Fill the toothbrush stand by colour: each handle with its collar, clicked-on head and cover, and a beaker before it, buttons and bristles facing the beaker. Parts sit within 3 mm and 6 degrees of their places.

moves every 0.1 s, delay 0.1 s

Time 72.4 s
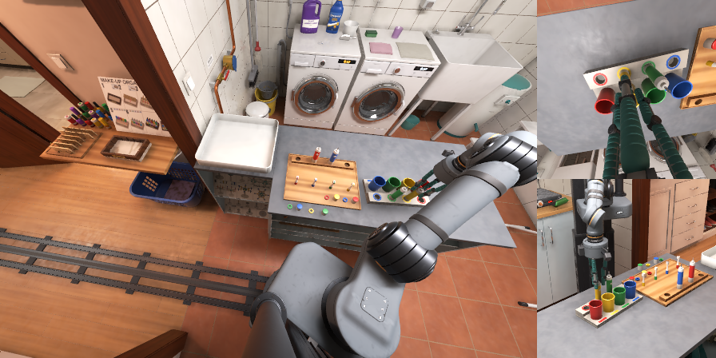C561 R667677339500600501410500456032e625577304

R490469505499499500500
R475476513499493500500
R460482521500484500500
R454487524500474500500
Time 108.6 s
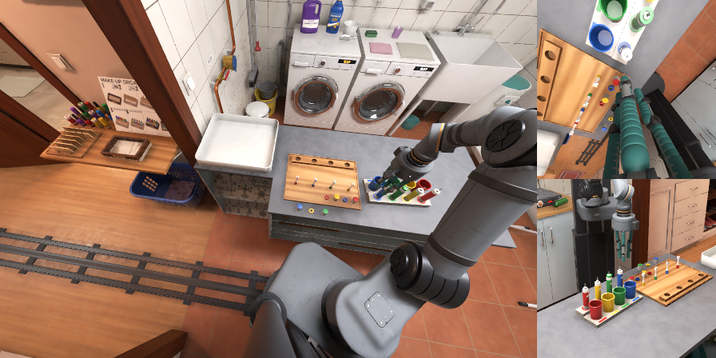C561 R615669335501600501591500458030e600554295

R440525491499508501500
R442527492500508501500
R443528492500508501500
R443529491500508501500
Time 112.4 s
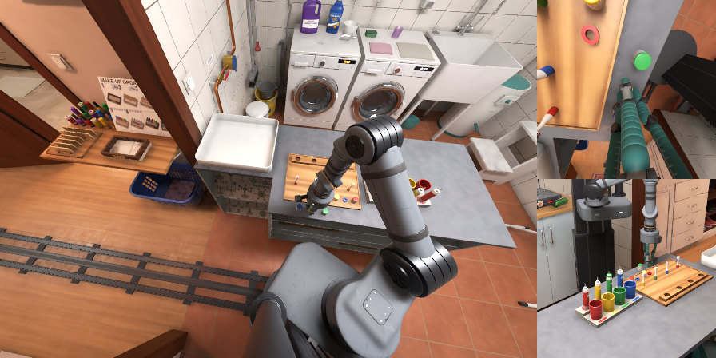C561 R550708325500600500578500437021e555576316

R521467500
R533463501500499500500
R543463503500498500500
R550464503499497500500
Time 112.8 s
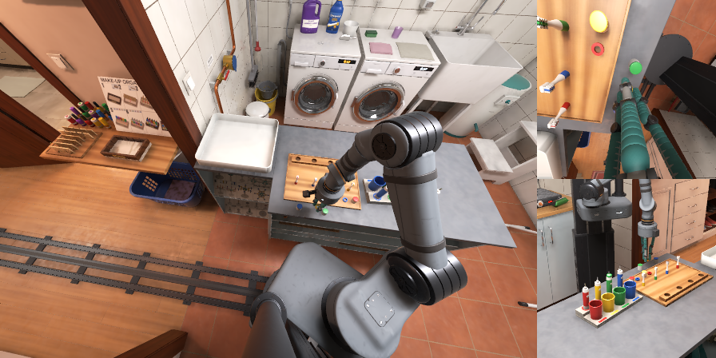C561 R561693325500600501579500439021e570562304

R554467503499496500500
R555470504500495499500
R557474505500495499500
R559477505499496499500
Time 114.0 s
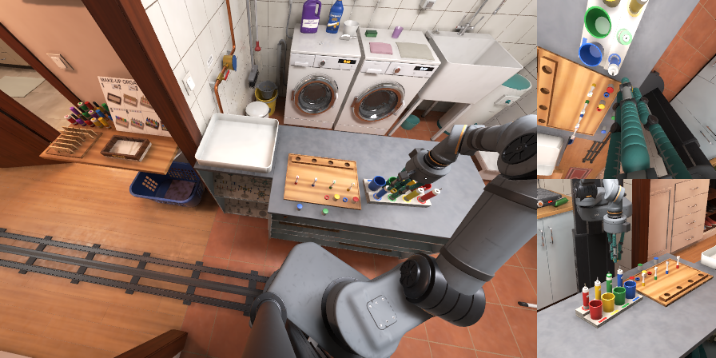C561 R632667333499600499589501455021e611558290

R556498507501497499500
R549501508
R540503508500499498500
R532503507
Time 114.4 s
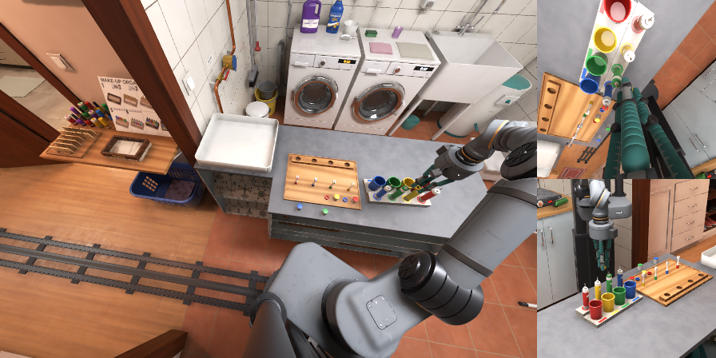C561 R658666336499600500591501459021e626570294

R522502505
R514502503
R507501502
hold
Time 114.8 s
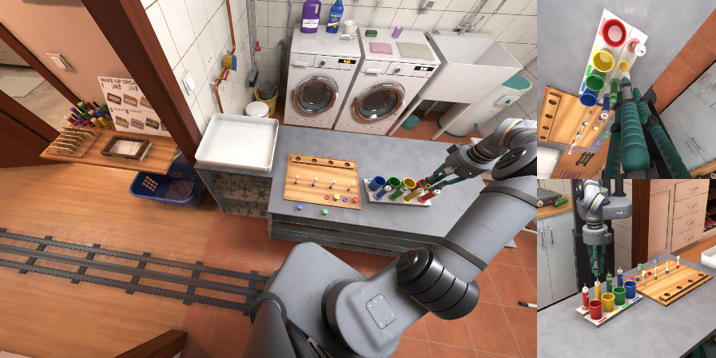C561 R667667338500600500591500459021e629575296

hold
R500500500
hold
hold
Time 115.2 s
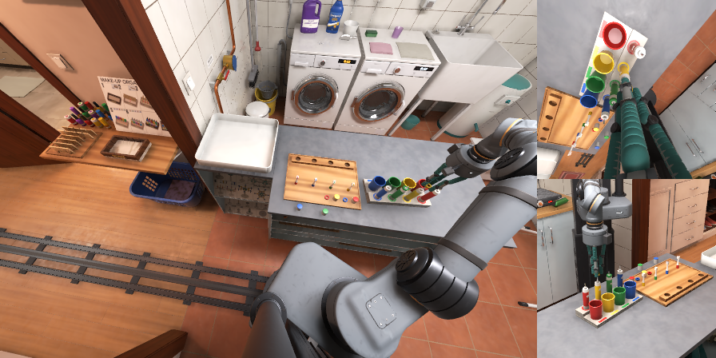C561 R667667338500600500591500459021e629575296

hold
hold
R500502501
R500504501
R500505501
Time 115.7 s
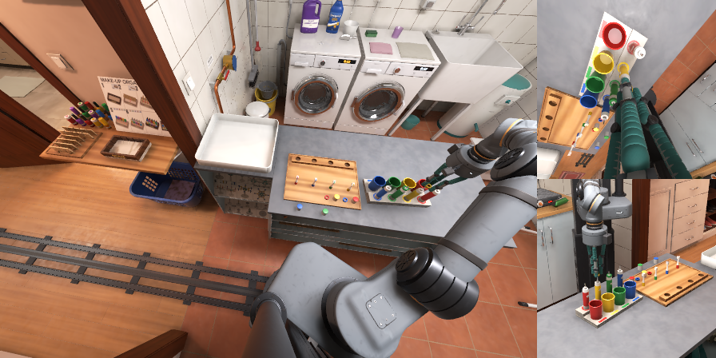C561 R667668338500600500591500459021e630576296

R500505501
R500505500
R500505500
R500505500
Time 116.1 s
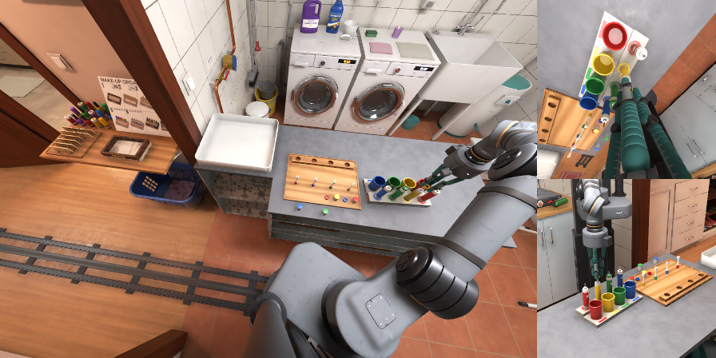C561 R667670338500600500591500459021e630577296

R500505500
R500505500
R500505500
R500505500
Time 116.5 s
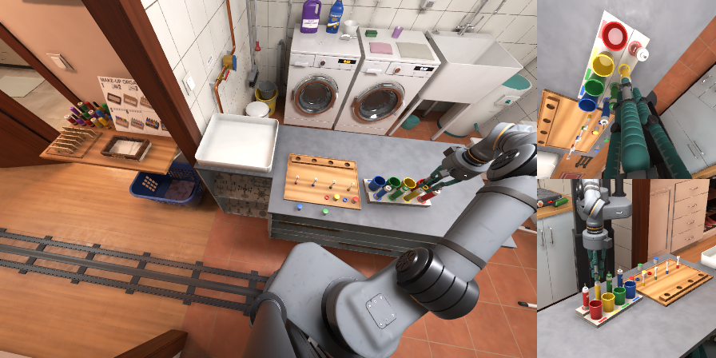C561 R667672338500600500591500459021e630578297

R500504500
R500504500
R500505500
R500505500
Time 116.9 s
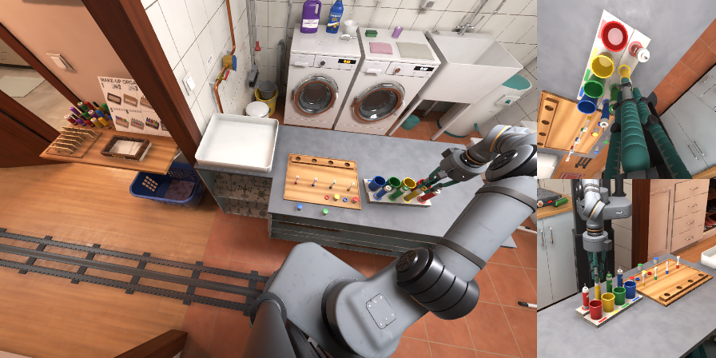C561 R667674338500600500591500459021e631579297

R500505500
R500504500
R500503500
hold
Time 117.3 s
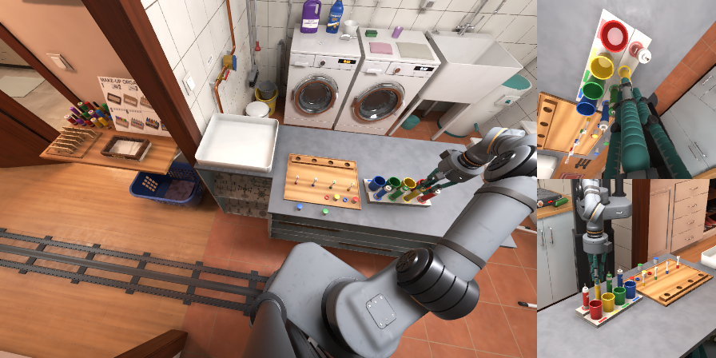C561 R667676338500600500591500459021e631579297

hold
R500501500500500500510
R500501500500500500508
hold
hold
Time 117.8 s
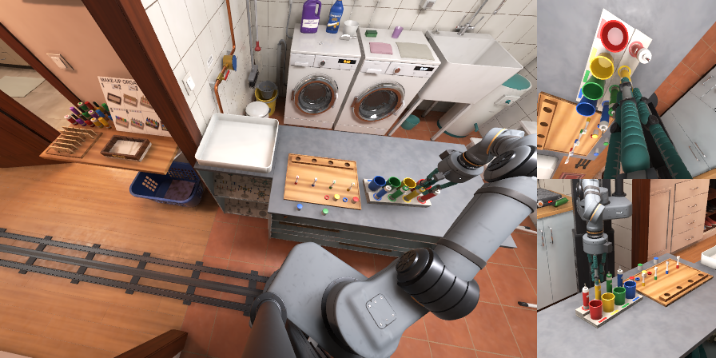C561 R667676338500600500591500459026e631579297

hold
hold
R500489500
R499479500
R493474501
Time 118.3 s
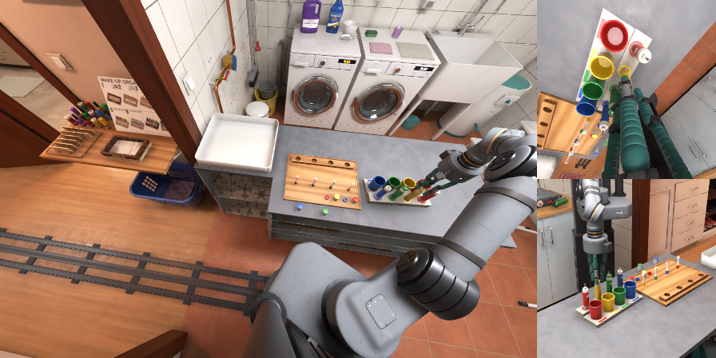C561 R667675338500600500591500459030e630579297

R483476501
R465481503500498500500
R448486503500496501500
R438494503499495501500
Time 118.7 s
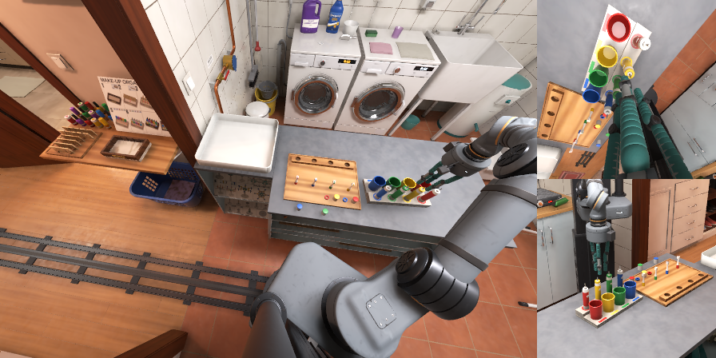C561 R660665339501600501592500460030e624570295

R437502502499494500500
R437509503499492501500e470486500
R437514502499492501503e472492502
R439518502500492501503
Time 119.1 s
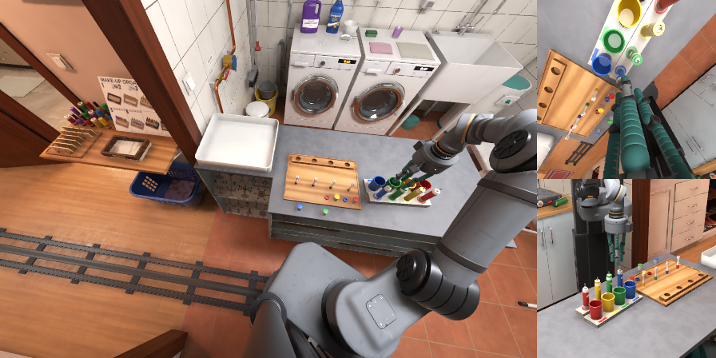C561 R633665340501600500595499469030e610560294

R439521502500492501503
R440524502500492501500
R442527502500492501500
R444530502500492501500
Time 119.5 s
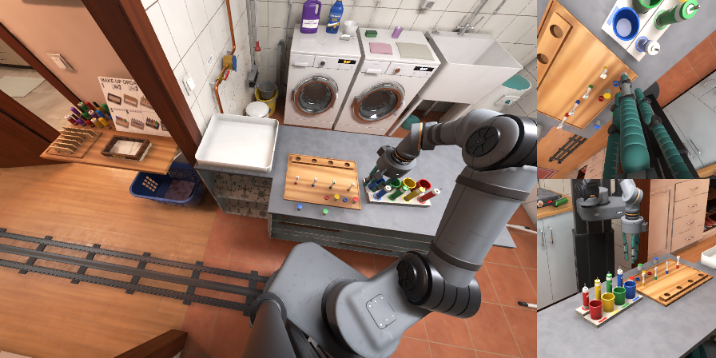C561 R607674341501600500598499481033e598559298

R446532502500493501500
R452533502500494501500
R459532502500496501500
R468528502
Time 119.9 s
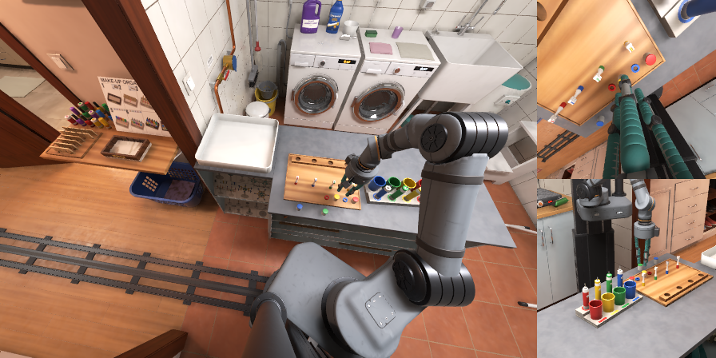C561 R584688341501600500600499491033e585565307

R477524502
R485518501
R492513501
R496506500
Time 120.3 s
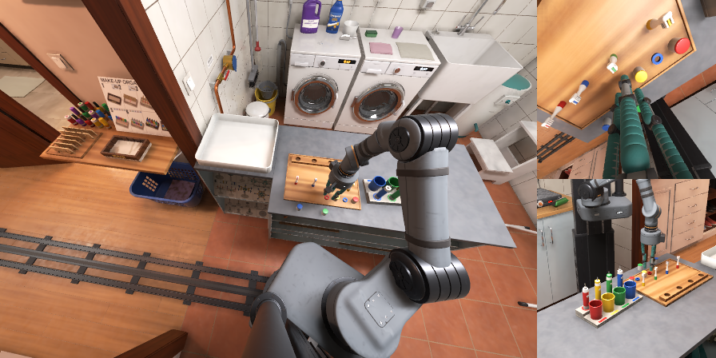C561 R573699341500600500600500493033e577572314

R499502500500499500500
hold
R500500500
hold
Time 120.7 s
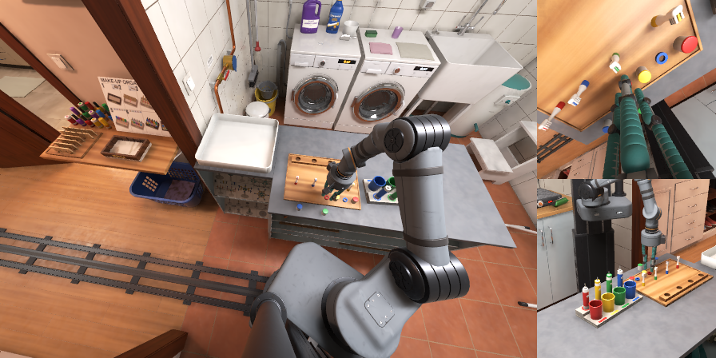C561 R572700342500600500600500493033e576573315

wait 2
R500507500
R500514499
R500515499
R500511500
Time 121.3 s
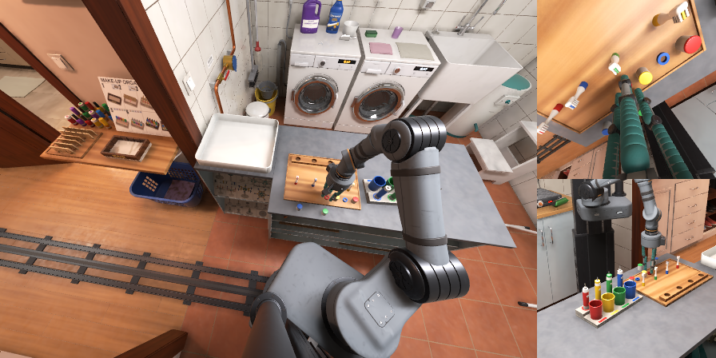C561 R572703341500600500600500493033e576576316

R500505500
hold
hold
R500500500500500500485
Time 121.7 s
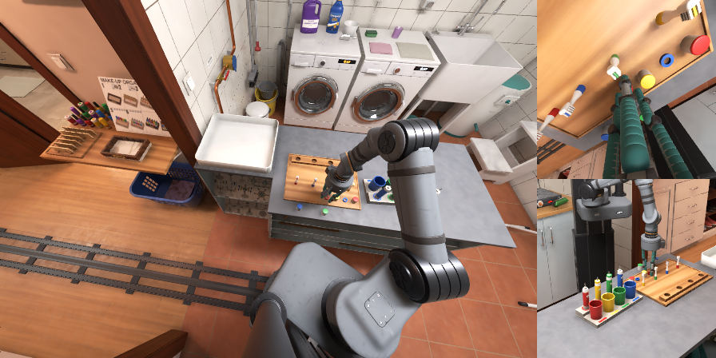C561 R572706341500600500600500493033e576578318

hold
hold
hold
hold
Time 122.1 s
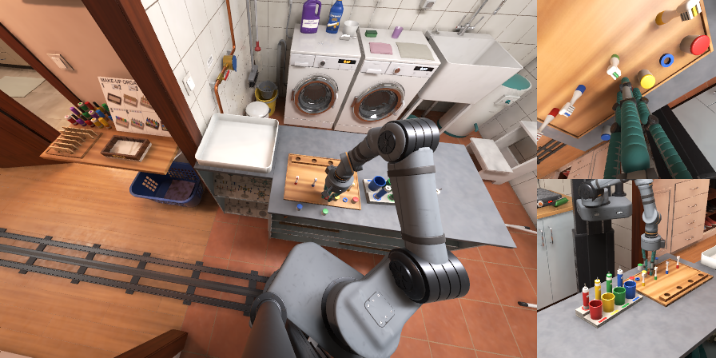C561 R572706341500600500600500493022e576578318

hold
hold
hold
R502488500
R506475500
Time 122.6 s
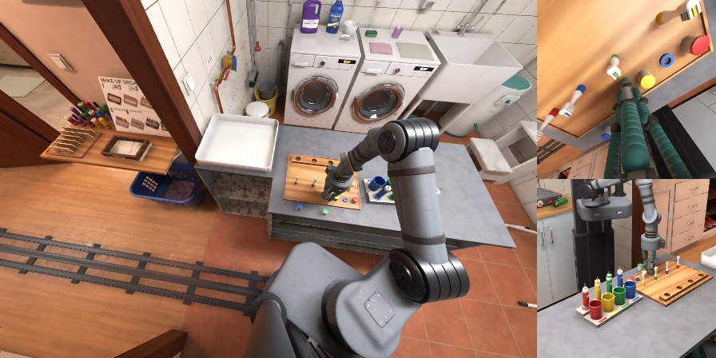C561 R572704341500600500600500493022e576576316

R518464498
R531458496
R543455495
R550457495
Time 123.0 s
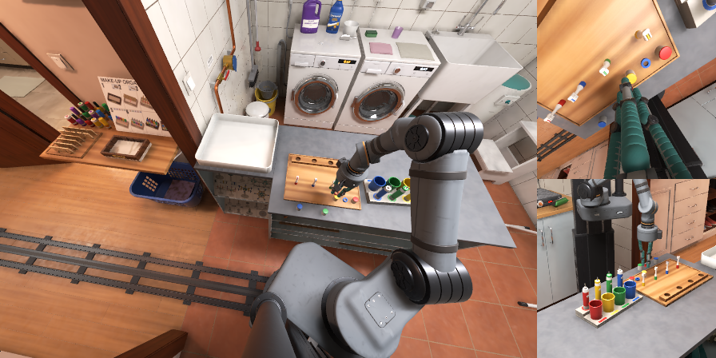C561 R584687340500600501600500494022e585564307

R556462495
R559467496500500499500
R562472496
R564476496
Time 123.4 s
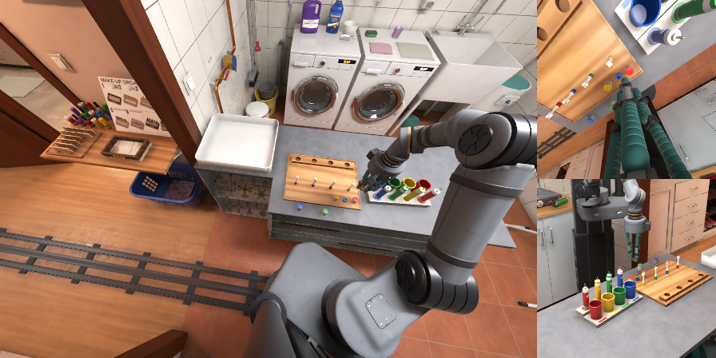C561 R605673339500600501600500494022e595558298

R566481497
R568486497
R569491497
R569494497501501498500
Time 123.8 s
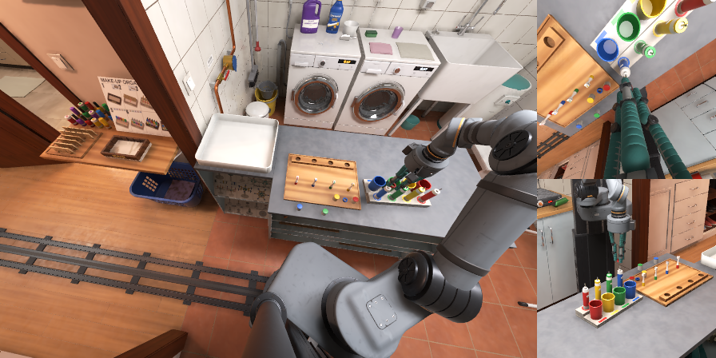C561 R633666338500600500600500494022e609559293

R569498498
R568501498
R564504499
R558506500
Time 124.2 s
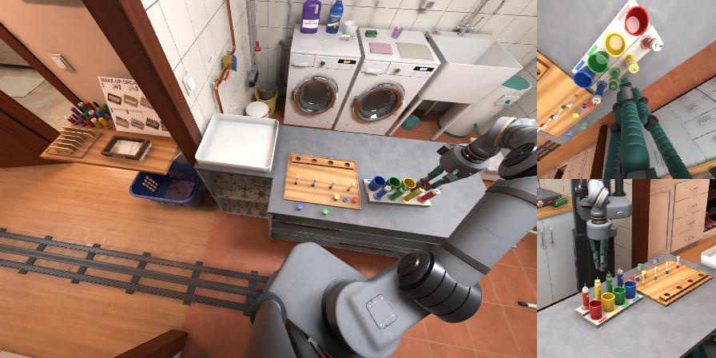C561 R665665337500600501600500493022e628572294

R548506500
R539506501
R528504502
R518503501
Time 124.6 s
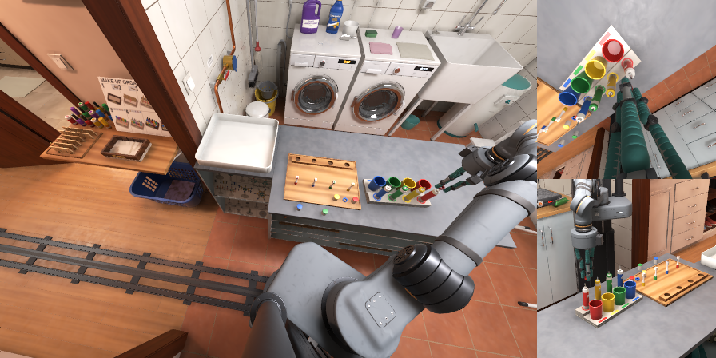C561 R682667337500600501600500493022e636585296

R508502501
hold
hold
hold
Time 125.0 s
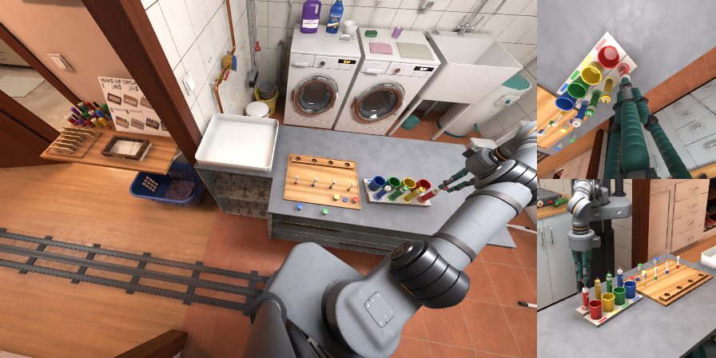C561 R685668337501600501600499493022e639592298

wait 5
R500501500
R500502500
R500504500
R500505501
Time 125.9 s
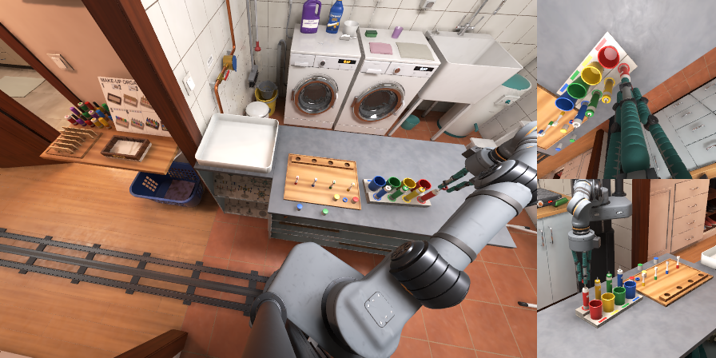C561 R685668337501600501600499493022e639592298

R500506500
R500506500
R501505500
R501505501
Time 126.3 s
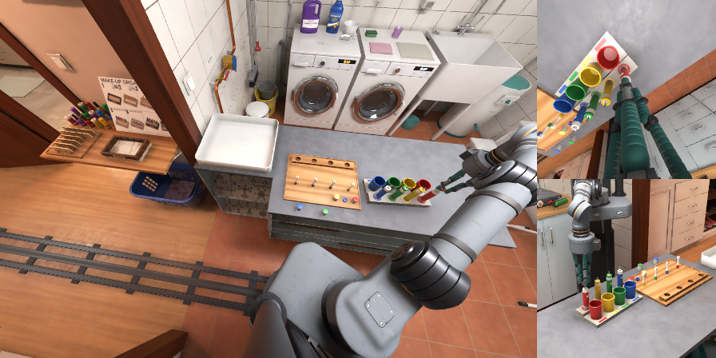C561 R685671337501600501600499493022e639593298

R500505501
R499506500
R500505500
R500505500
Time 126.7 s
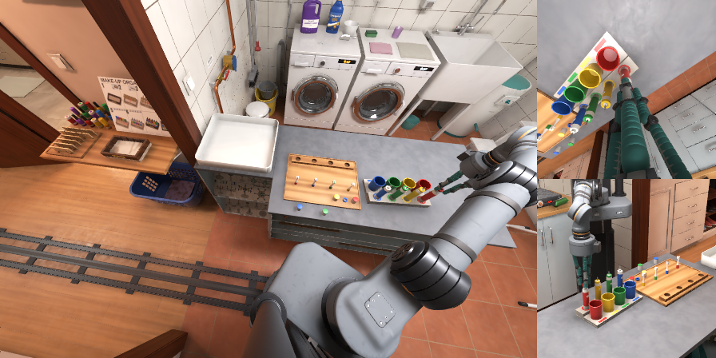C561 R685673337501600501600499493022e639594298

R500506500
R500506500
R501505500
R500504500
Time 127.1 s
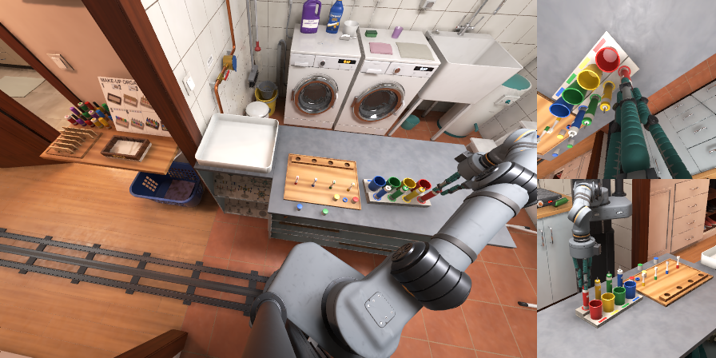C561 R685676337501600501600499493022e639594298

R500502500
hold
hold
R500501500500499500510
R500501500500499500508
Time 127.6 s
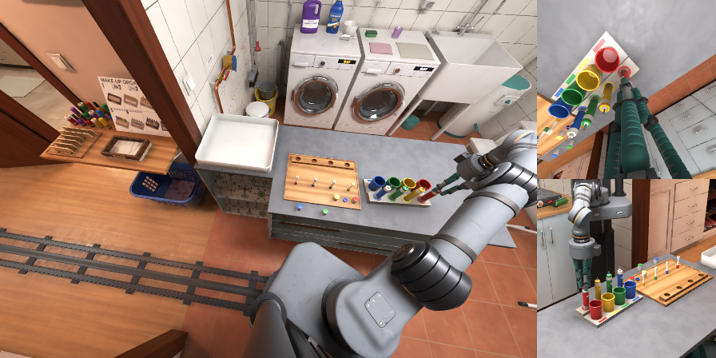C561 R685676337501600501600499493022e639595298

R500501500500500500500
hold
hold
hold
R500489500
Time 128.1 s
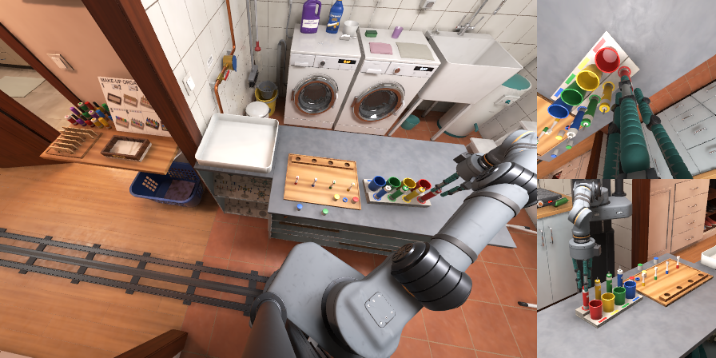C561 R685677337501600501600499493030e639595298

R499477500
R494471501
R487471501
R473475502500501500500
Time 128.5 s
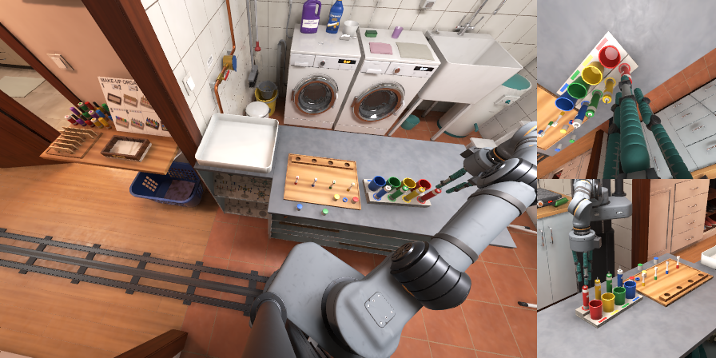C561 R682666338502600502600498493030e637587297

R459479502500503500503e477455490
R447485502500504501500e470456489
R440491502499506501504e467463493
R435499503499507501500e465468495
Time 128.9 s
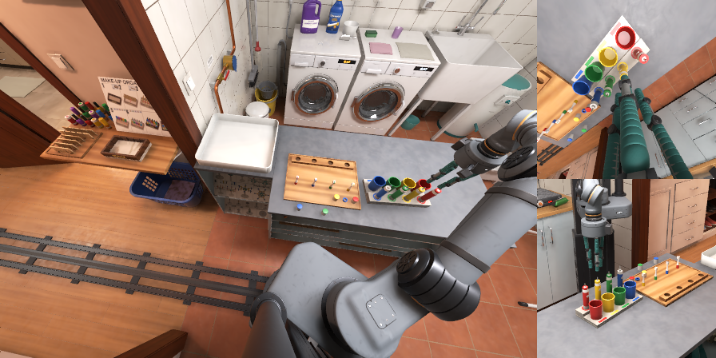C560 R665659339502600502599498489034e628572294

R434505503499508502500
R436511501499508502500
R437517501499508502504
R439523502499508502500
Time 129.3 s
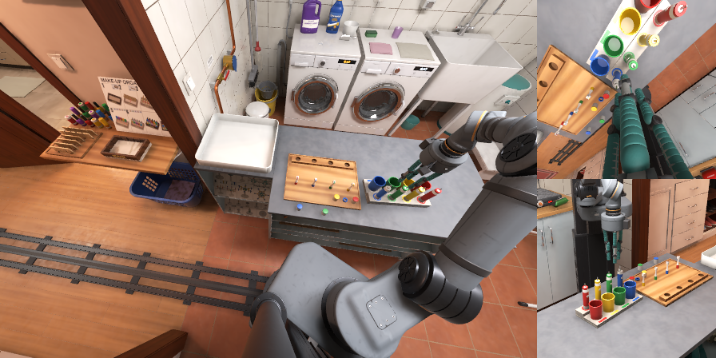C561 R637662339502600501597499477036e613560292

R441528502499508502500
R445534501500508501500
R449539501500508501500
R457542501500507501500
